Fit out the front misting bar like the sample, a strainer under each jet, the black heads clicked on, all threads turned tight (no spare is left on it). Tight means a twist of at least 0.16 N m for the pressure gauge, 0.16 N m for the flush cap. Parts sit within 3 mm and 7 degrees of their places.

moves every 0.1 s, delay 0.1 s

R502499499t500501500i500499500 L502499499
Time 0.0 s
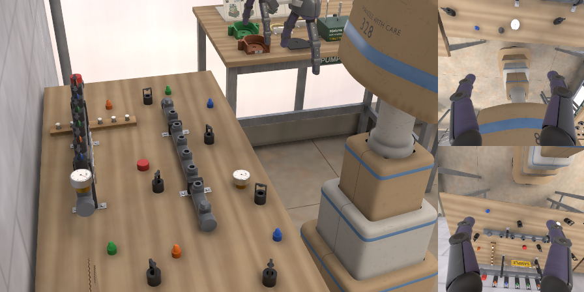C535 R529635597500600500535500406126t500426646i500574647e546552648 L548620523500600500465500594126t500575646i500426647e596546491

R499499505500501500500t500512500i500488500 L505499495500499500500
R493498513500503500500 L509499488500497500500
R486498525500507500500t500511500i500489500 L516499477500493500500
R479500537500510501500t500507499i500490499 L524499467500490500500
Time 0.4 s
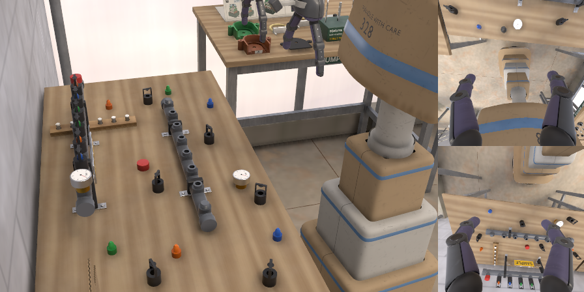C535 R525635603501600500530499404108t500437646i500562647e547554652 L551620518500600500460500592126t500575646i500426647e598545485

R477510541501510501500t500506500i500489500 L529499458500488500500e522494457
R479524538501509500500t500505500i500489500 L532499453500487500500e529494457
R486536526501507501500t500506500i500488500 L533499452500486500500
R494546513t500507500i500489500e487522506 L534499451500485499500
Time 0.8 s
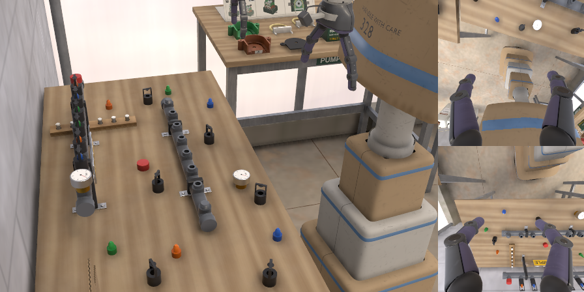C535 R516645618501600500517499401089t500444646i500550647e546563662 L564620498499600500443499582126t500575646i500426647e610544465

R499548503t500508500i500496500e483526501 L533500452500486499500
R501549500t500508500i500496500e481532501 L533501451500486499500
R502541500t500508500e485531501 L530511456499487499500
R502530500t500501500i500491499e490522501 L525523463499489499500
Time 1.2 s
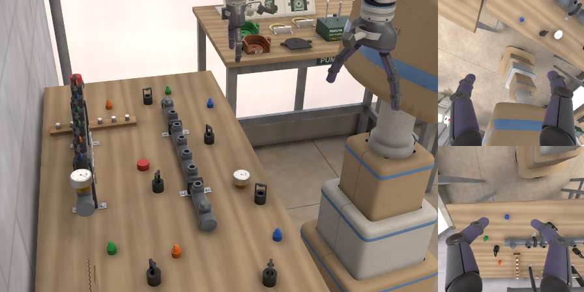C535 R516666619500600501516501401073t500454646i500543647e539575663 L577623478499600501428499569126t500575646i500426647e624548448

R501515499t500516498i500469493e494512499 L517534476499493499500
R501505500t500502500i500501500 L509542488
Ri500507501 L504546496499499500500
L502545500
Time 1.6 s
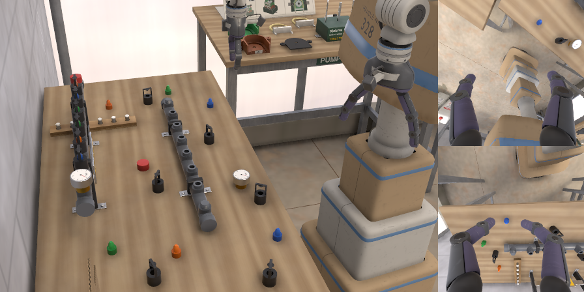C535 R516670619500600500516500401057t500460646i500534646e538578663 L581641471500600500423500564126t500575646i500426647e623557439

L502543501
Ri500503500 L501542500
L502536500
L501524500
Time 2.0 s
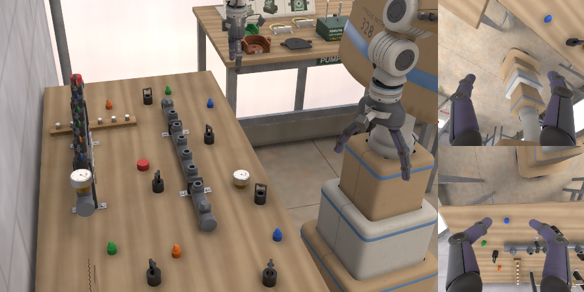C535 R516670619500600500516500401067t500458646i500541647e538578663 L581659472501600500423501564126t500575646i500426647e615566436

L501513500
L502504500
hold
hold
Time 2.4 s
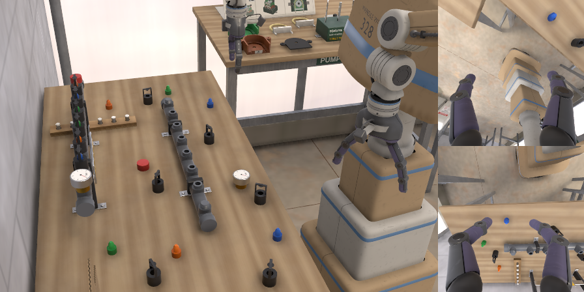C535 R516670619500600500516500401067t500458646i500542647e538578663 L581663472500600500423500564126t500575646i500426647e614569436

hold
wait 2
R502497499 L502498500
hold
hold
